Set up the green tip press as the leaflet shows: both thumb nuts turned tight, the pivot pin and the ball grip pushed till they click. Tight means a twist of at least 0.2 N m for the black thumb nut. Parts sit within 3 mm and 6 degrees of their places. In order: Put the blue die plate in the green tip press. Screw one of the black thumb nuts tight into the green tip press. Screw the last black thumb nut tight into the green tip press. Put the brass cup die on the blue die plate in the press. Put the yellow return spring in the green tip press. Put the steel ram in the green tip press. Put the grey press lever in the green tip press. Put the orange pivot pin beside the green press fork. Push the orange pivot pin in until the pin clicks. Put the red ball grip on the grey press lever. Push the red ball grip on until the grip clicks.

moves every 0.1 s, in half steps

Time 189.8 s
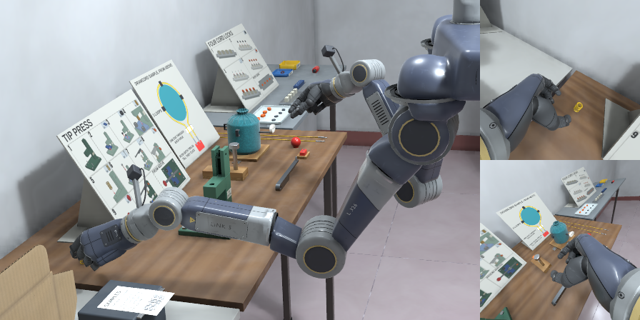C519 R527628707421562494493501600018t515524624i515570625m507544574r490540566l479539559e595661645 L410664587461564566586500551033t515486624i515420625m506457574r490460566l478461560e528649548

R523482535 L477518531
R515488520502500501500 L486508517500502500500
R508494506
hold
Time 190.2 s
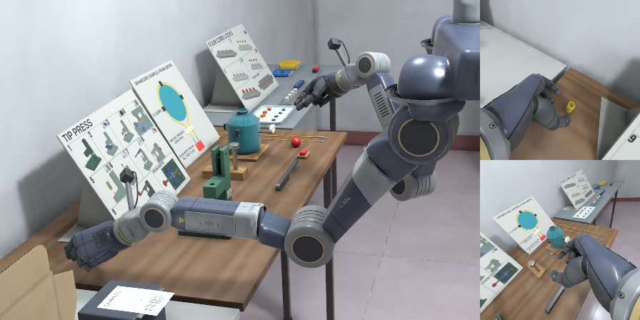C519 R531626712421561495493500600018t515524624i515570625m507544574r490540566l479539559e593660650 L406667592463564567587500549033t515486624i515420625m506457574r490460566l478461560e524646550

R501498498
hold
hold
L495508509t500494500i500505500
L489518519500498500500
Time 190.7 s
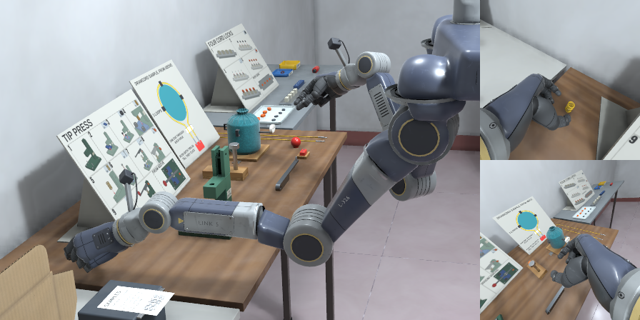C519 R531625712421561495493500600018t515524624i515570625m507544574r490540566l479539559e593660650 L405669593462564567587500549029t515484624i515423626m506457574r490460566l478461560e524645550

L488522524i500505500
L489520522t500496500i500506500
L493514515t500497500
L497510510t500497500i500506500
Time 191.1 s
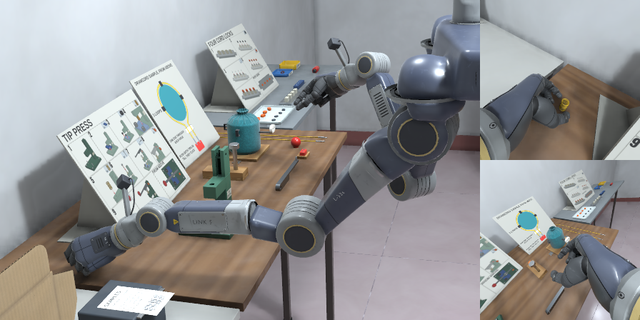C519 R531626712421561495493500600018t515524624i515570625m507544574r490540566l479539559e593660650 L403673598462564566587500550022t515479624i515428626m506457574r490460566l478461560e521641553

Lt500497500i500506500
Lt500496500i500506500
Lt500496500i500506500
Lt500496500i501506500
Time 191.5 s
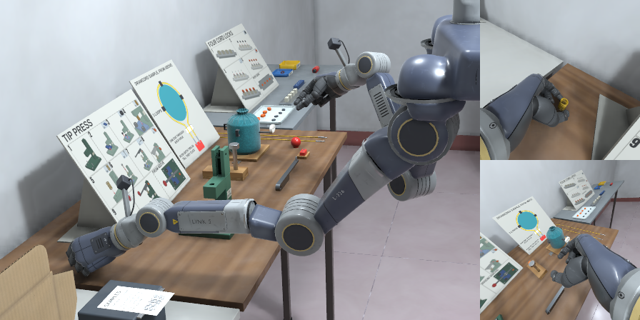C519 R531626712421561495493500600018t515524624i515570625m507544574r490540566l479539559e593660650 L403673598462564566587500550014t515475624i515435626m506457574r490460566l478461560e520641553

Lt500496500i501506500
Lt500496500i501506500
Lt499496500i500506500
Lt500498500i500503500
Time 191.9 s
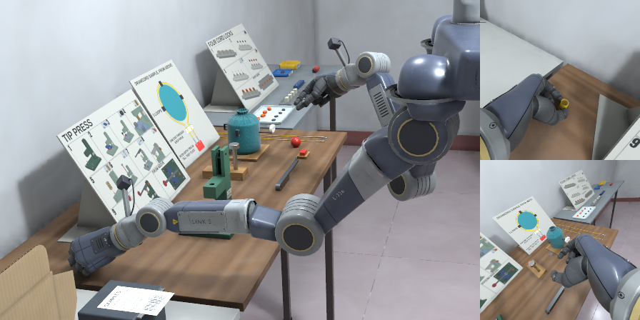C519 R531626712421561495493500600018t515524624i515570625m507544574r490540566l479539559e593660650 L403673598462564566587500550008t515472625i516441626m506457574r490460566l478461560e520641553

Lt500495499i500506498m500500499r500500499l501500499
L501500498t501490497i502511496m500500497r500500497l501500497
Lt501485495i502515494
Li502513495m500500497r500500497
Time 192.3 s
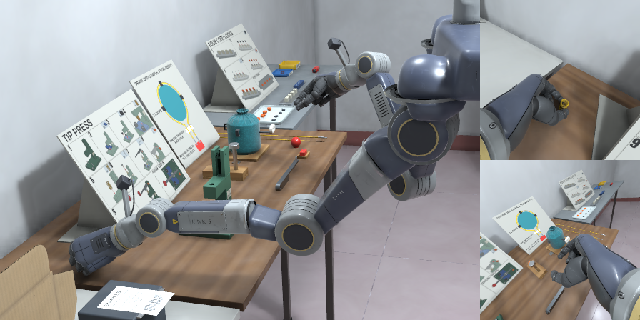C519 R531626712421561495493500600018t515524624i515570625m507544574r490540566l479539559e593660650 L403673598462564566587500550006t515471624i516443625m506456572r490460564l479461557e520641553

Lt501484496i502514495m500500497r500500497l501500497
Lm500500497
Lm500500497r500500497
L501498496m500500497r500500497l500500498
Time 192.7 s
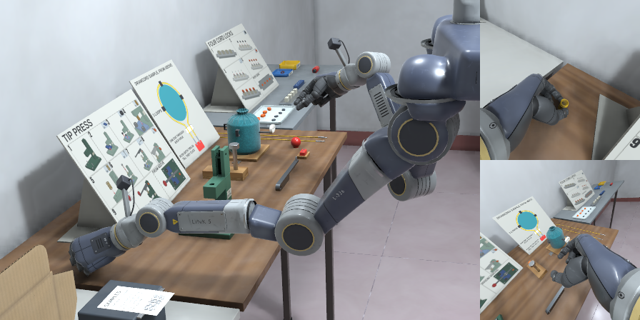C519 R531626712421561495493500600018t515524624i515570625m507544574r490540566l479539559e593660650 L403673598462564566587500550006t515470624i516442626m506456568r490460560l479461555e520641553

hold
Li503515495m500500497r500499497l500500498
hold
Lm500500497l500499499
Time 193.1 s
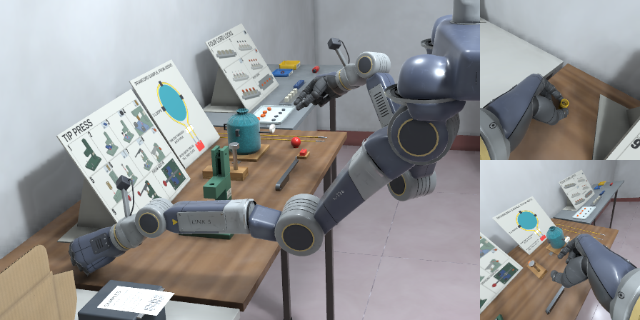C519 R531626712421561495493500600018t515524624i515570625m507544574r490540566l479539559e593660650 L402673598462564566587500550006t515470624i517442626m506456565r490459557l479461552e520641553

L501492498
L501482498m500499498r500499499l500499499
L521470507
L553464521500502500500
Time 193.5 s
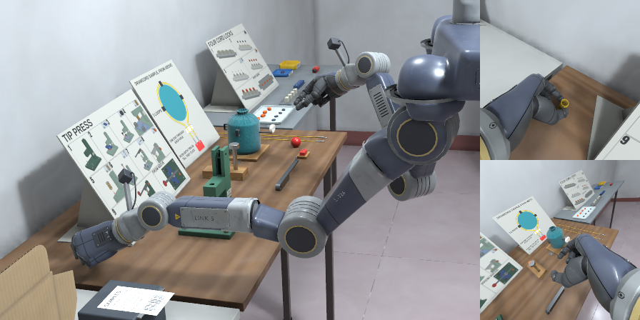C519 R531626712421561495493500600018t515524624i515570625m507544574r490540566l479539559e593660650 L405669599462565566587500550007t515470624i517442626m506455563r490459557l478459551e522642554

L578462531500504500500t502485496i501515494r499499499l500499499
L586462535500506500500
L589464537500506500500
L589466537500506500500
